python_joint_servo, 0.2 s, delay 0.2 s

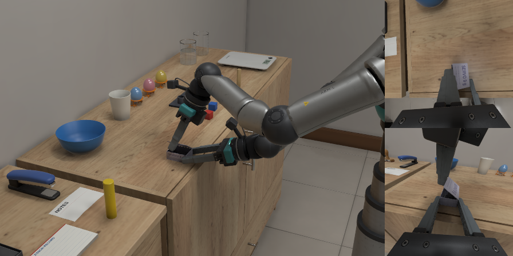R joints 39 -10 -75 58 -41 -57 -90, 541 156 14, 95 12 -29, 12 -99 0, 43. L joints 55 24 -48 74 -149 87 30, 578 182 51, 39 15 -91, -1 -99 -17, 0. Torso joints 241. Camera 23 1262 706, 37 -81 -44, -91 -41 -1
right.servo_j([0.673, -0.176, -1.311, 1.010, -0.708, -1.003, -1.563])
right.gripper.move(0.043)
left.servo_j([0.953, 0.418, -0.845, 1.297, -2.598, 1.524, 0.526])
left.gripper.move(0.000)
torso.move(0.241)

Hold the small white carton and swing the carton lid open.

right.servo_j([0.673, -0.173, -1.312, 1.013, -0.707, -1.000, -1.564])
right.gripper.move(0.034)
left.servo_j([1.036, 0.380, -0.940, 1.296, -2.549, 1.561, 0.610])
